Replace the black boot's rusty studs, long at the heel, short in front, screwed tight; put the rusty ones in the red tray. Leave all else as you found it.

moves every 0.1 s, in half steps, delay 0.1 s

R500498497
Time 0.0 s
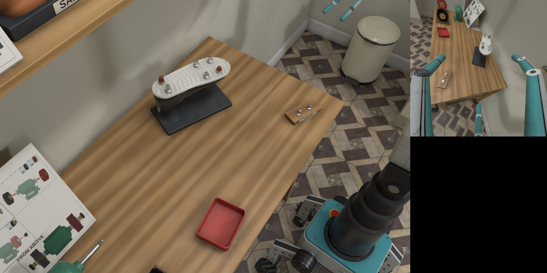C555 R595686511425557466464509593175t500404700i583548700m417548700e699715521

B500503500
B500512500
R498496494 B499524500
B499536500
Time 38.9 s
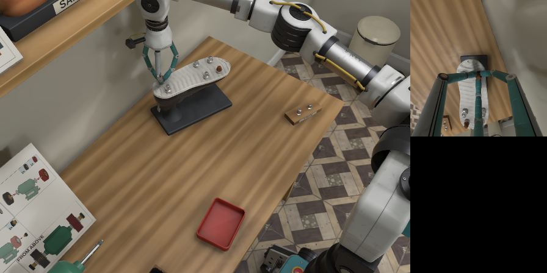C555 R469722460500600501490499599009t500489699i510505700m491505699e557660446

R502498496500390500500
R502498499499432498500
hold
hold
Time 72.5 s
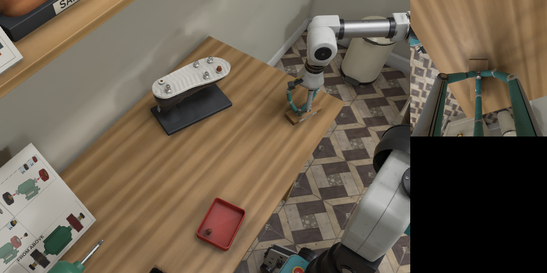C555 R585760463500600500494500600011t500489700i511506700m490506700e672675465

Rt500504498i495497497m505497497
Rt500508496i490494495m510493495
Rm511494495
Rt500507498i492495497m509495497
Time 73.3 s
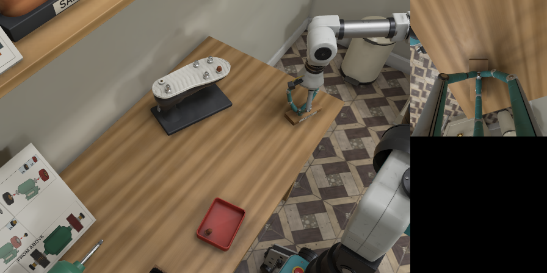C555 R585760463500600500494500600009t500490699i510506699m490506699e672675465

Rm509494496
Ri491494496m510494496
hold
Rt500508497i490494496
R500496497
R499486496
R495470496m511493496
R482450493
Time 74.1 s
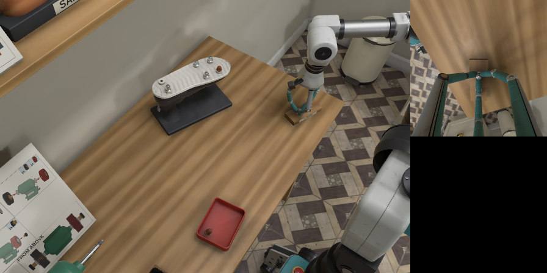C555 R585760463500600500494500600009t500490699i510506699m490506699e672675465

R465436491500498500500i489493496
R442424487500496500500t500508497
R422418484500496500500
R410414481500494500500
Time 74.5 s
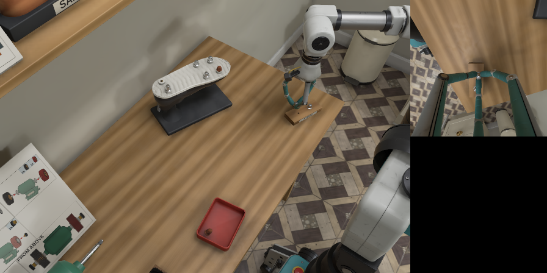C555 R578749462500600500493500600009t500490699i510506699m490505699e668674467

R404414481500494500500
R403414479500494500500e400478531
R401416480500494500500
R398418483500494500500
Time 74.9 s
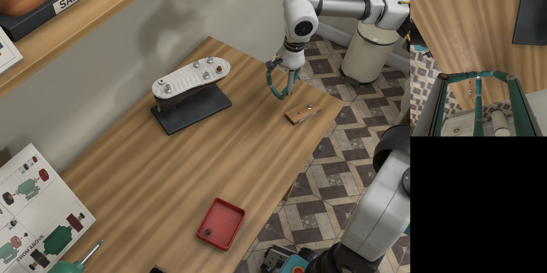C555 R561734459500600500489500599009t500490699i510506699m490505699e650672473

R397424484500494500500
R392430488500494500500
R387438488501494502500
R383446492501494502500
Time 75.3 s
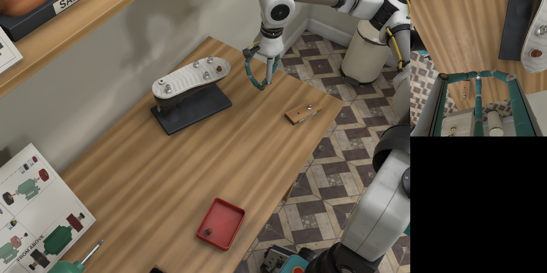C555 R543722456501600499486501599009t500490699i510506699m490505699e630667476

R380454495501492502500
R378462499e385474482
R376470503501494502500e388474476
R375480505503494500500
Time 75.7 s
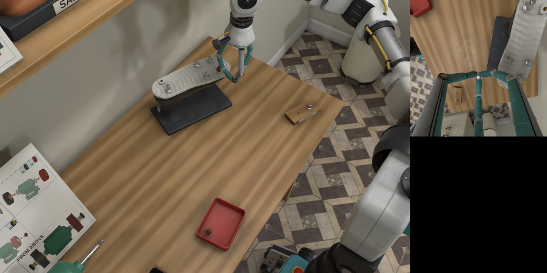C555 R522714456500600499482501598008t500490699i510506699m490505699e608663474

R374484507501492502500
R373492509
R372496511501494502500
R373498512502494503500
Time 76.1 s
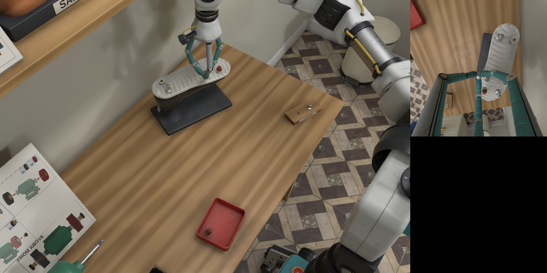C555 R500712457501600499478501598008t500490699i510506699m490505699e588659467

R375498511504494502500
R385500511504494502500
R396504510
R421508506502496503500
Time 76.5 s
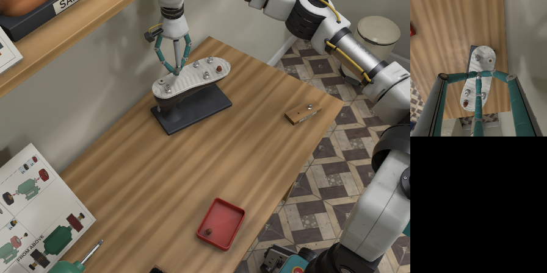C555 R478712459501600499475501597009t500490699i510506699m490505699e567657455

R447510503t500508498i489493495m512493495
R473508501
hold
R497500500
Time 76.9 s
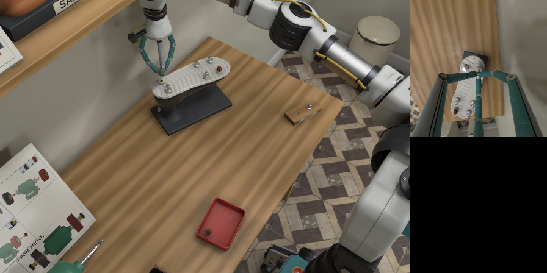C555 R469714460500600500473500596008t500490699i509505699m491505699e556657444

R502498499
hold
hold
hold
hold
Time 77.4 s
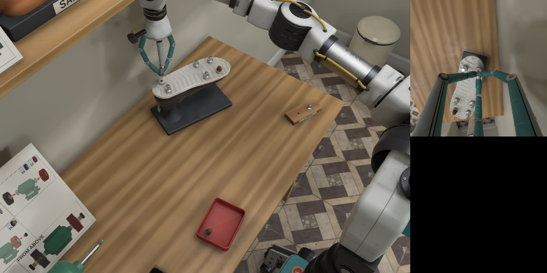C555 R469714461500600500473500596008t500490699i509505699m491505699e556657444

hold
R505498496
hold
hold
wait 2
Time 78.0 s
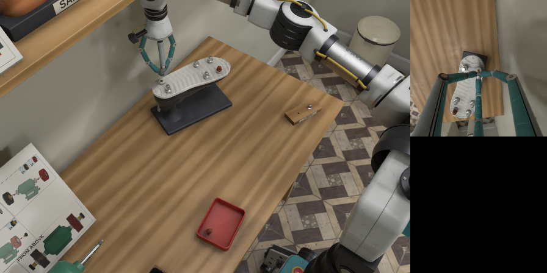C555 R469714461500600500473500596008t500490699i509505699m491505699e556657444

R501500494
R501504494
R501508494
R501510494
R501510494
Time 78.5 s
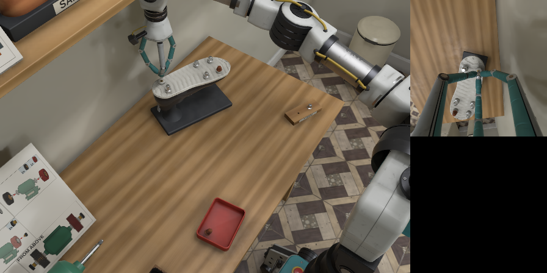C555 R469715460500600500473500596008t500490699i509505699m491505699e556657444

R501512494
R500512497
R500512497
R500510497
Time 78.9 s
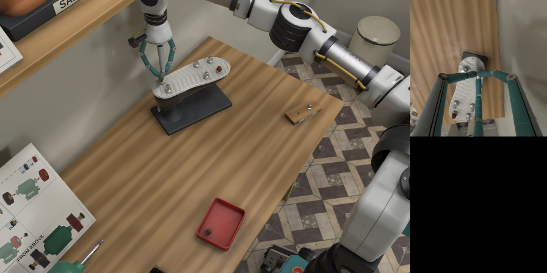C555 R469718460500600500473500596008t500490699i509505699m491505699e556659445

R502510496
R502508496
R502506496
R502504496
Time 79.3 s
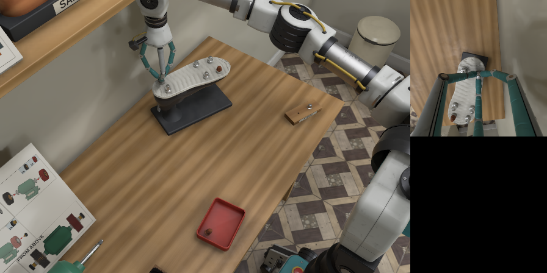C555 R469720460500600500473500596008t500490699i509505699m491505699e557660445

R502504496i489494496m511492495
R502504496
R502504496
R500502497
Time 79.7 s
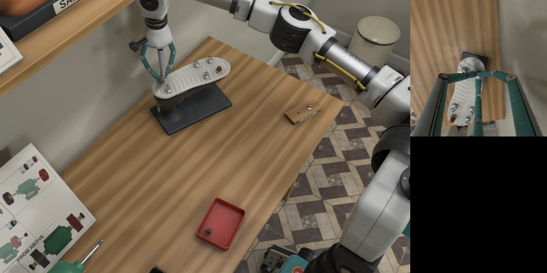C555 R469721460500600500473500596009t500490699i509505699m490505699e557661446

R500502497
hold
hold
R500504497500542497500
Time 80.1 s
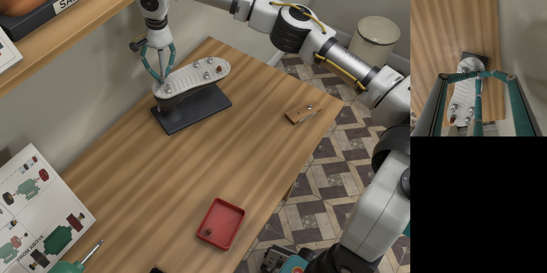C555 R469721460500600500473500596008t500490699i509505699m490505699e557661446

R500504497500586497500
R500504497502618499500
R502504496501628502500
R502504496501632502500
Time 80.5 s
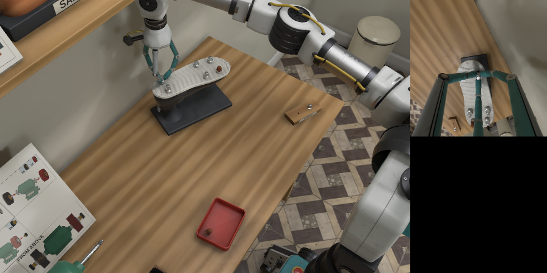C555 R469721460501600500521500598008t500490699i509505699m490505699e556661445

R500504497500632500500
R500504497500632500500
R500504497502632499500
R500504497502632499500
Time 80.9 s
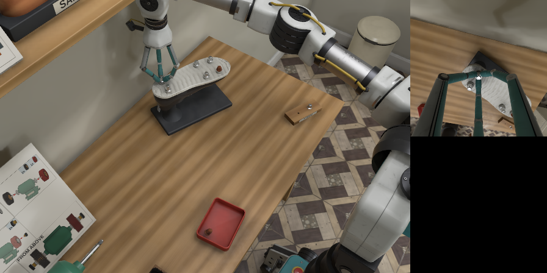C555 R469721460500600500584500554008t500490699i509505699m490505699e556661445

R500504497500632500500
R502504496500632500500
R502504496500632500500
R502504496502632499500
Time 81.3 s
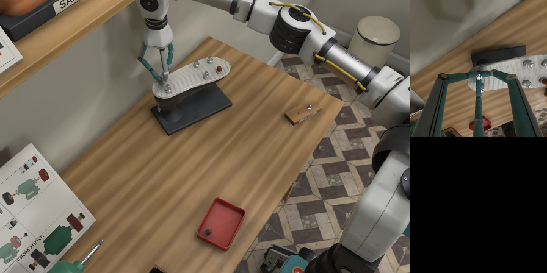C555 R469721460500600500598500479008t500490699i510505699m490505699e556661445

R500502497502632499500
R500502497502632499500
R502502496500632500500
R502502496500632500500
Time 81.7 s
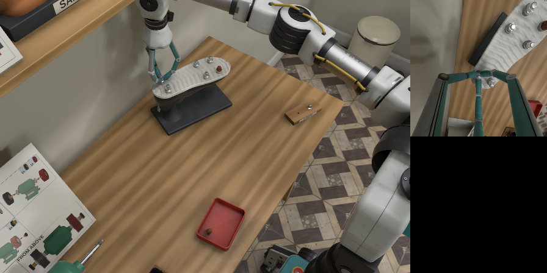C555 R469721460500600500555500416008t500490699i510505699m491505699e556661445

R502502496500632500500
R502500496500632500500
R499500496500632500500
R500500497500632500500
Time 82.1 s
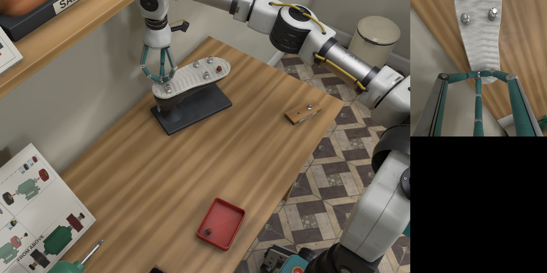C555 R469721460500600500480500402008t500489699i510505699m490505699e557661445

R500500497500632500500
R502500496500632500500i489496496
R502500496500626500500
R500500497500588500500
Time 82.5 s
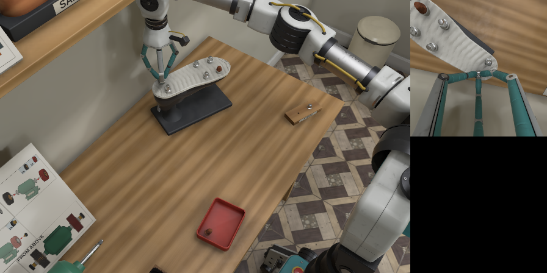C555 R469721460500600500416500445008t500489699i510505699m490505699e557661445

R500498497500546500500
hold
hold
hold
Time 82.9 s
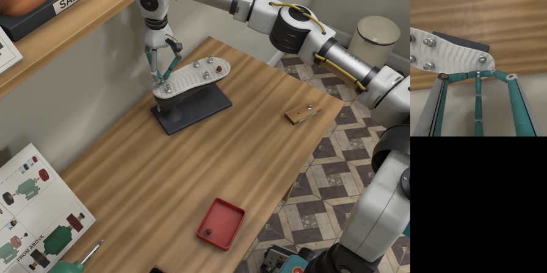C555 R469721460500600500404500472008t500489700i510505699m491505699e557661445

R499496496
R499494496
hold
R502494496
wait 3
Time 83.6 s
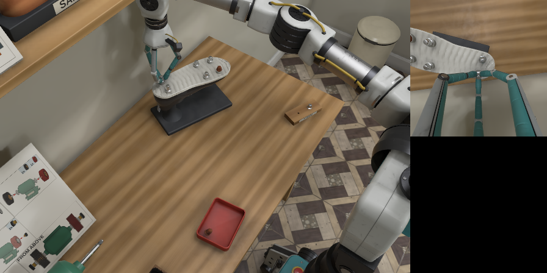C555 R469721460500600500404500472009t500489700i510505699m490505699e557661446

Rt500505498i494498498m506496498
Rt500501500i500500501m501500500
Rt500499500i501501500m499500500
Rt500498500i501501500m499501500
Rt500498499i502501499m498501499
Rt500497500m498501500
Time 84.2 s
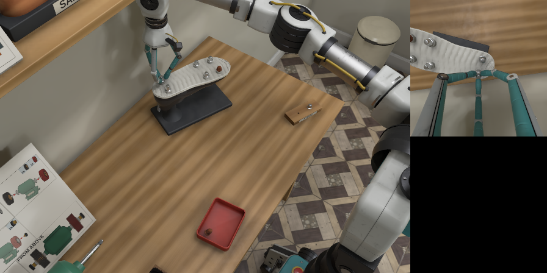C555 R469721460500600500404500472013t500487700i511506700m489506699e557661446

R500498497t500497500i503501500m497501500
Rt500497500i502501500m498501500
Ri501501500
Ri501501500m499501500
R502498496502476499500
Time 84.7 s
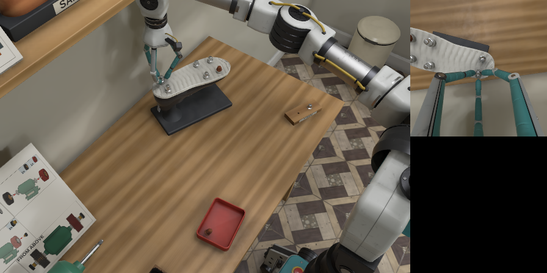C555 R469721460500600500404500472019t500483699i514507699m486507699e556661445

R502498496500432500500
R502498496500394500500
R502498496500374500500
R502498496500366500500
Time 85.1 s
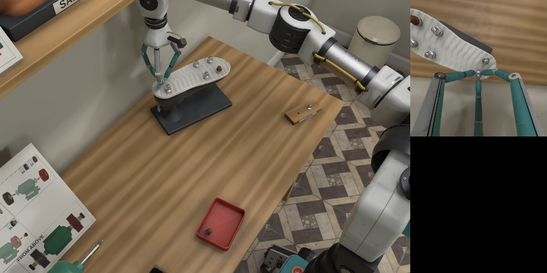C555 R469721460500600500418500443020t500483699i515508699m486508699e556661445

R502498496500364500500
R500498497500364500500
R500498497500364500500
R500498497500364500500
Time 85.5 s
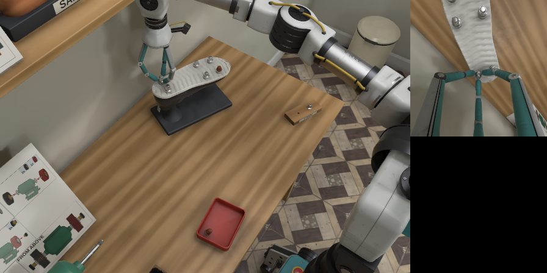C555 R469721460500600500484500401020t500483699i515508699m486508699e556661445

R502498496500364500500
R502498496500364500500
R502498496500364500500
R502498496500364500500
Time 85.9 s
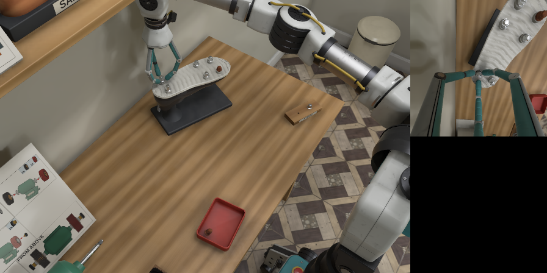C555 R469721460501600500561500421020t500483699i515508699m486508699e556661445

R502496496500364500500
R502496496500364500500
R500498497500364500500
R500498497498364501500
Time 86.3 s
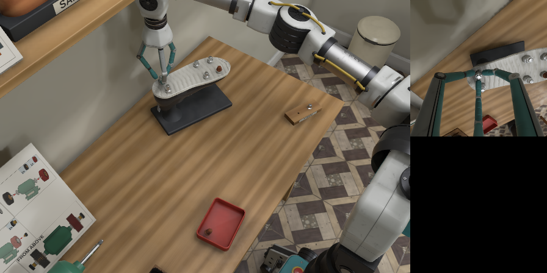C555 R469721460501600500599499490020t500483699i515508699m486508699e556660445

R500498497498364501500
R502498496500364500500
R502498496500362500500
R502498496500362500500
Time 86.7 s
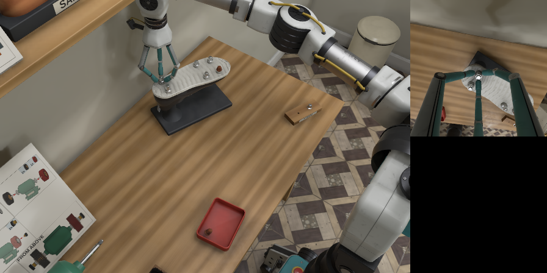C555 R469721460500600500576500565020t500483699i515508699m486508699e556660445

R502498496500364500500
R502498496500364500500
R500498497500364500500
R500498497499364498500
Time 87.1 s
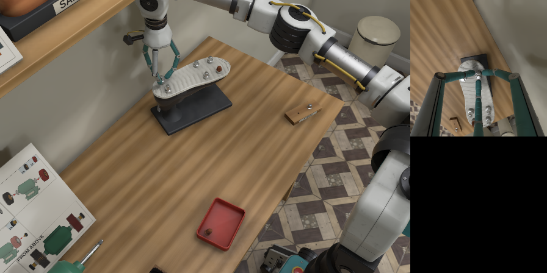C555 R469721460500600500504500600020t500483699i515508699m486508699e557660445

R500498497499364498500
R502498496500388500500
R502498496500432500500
hold
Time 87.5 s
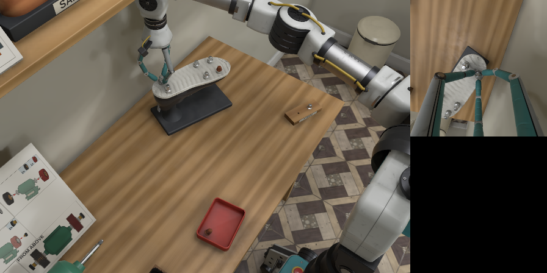C555 R469721460501600500432500573020t500483699i515508699m486508699e556660445

R502498496500492500500
hold
hold
Rt500503500i498499500m502499500
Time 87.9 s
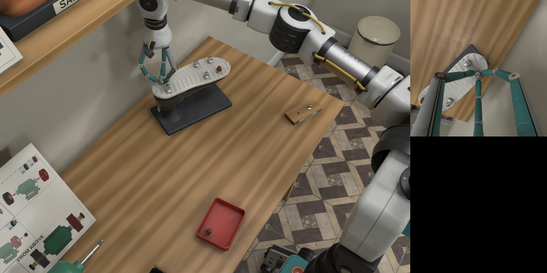C555 R469721460500600500423500564020t500483699i515508699m486508699e556660445

Rt500505500i496498500m504498500
Ri496498500
Rt500505500i496498500m504498500
Rt500505500i496498500m504498500
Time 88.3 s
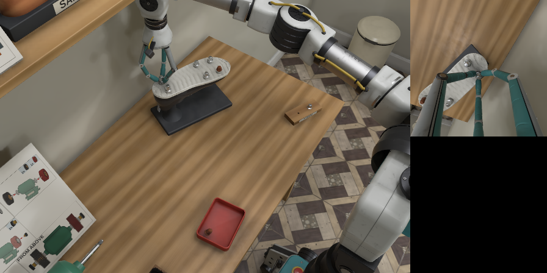C555 R469721460500600500423500564013t500487699i511506699m488506699e557660445

Rt500501500i496498500m500501500
Rt500503498i496498498m504498498
R500498497t500507497i491495496m510494496
R500498497500508500500m510494496
R500496497500546500500i492496497m508495497
R502496496500588500500
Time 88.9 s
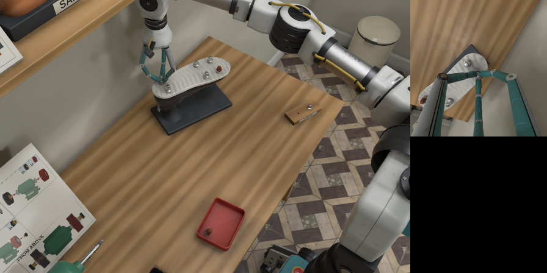C555 R469721460500600500424500565009t500489699i509505699m490506699e556660445

R502496496500620500500
R502496496501632502500
R500496497503636500500t500507497i490496496m509493496
R500496497502636499500t500508497i489495496m510492496
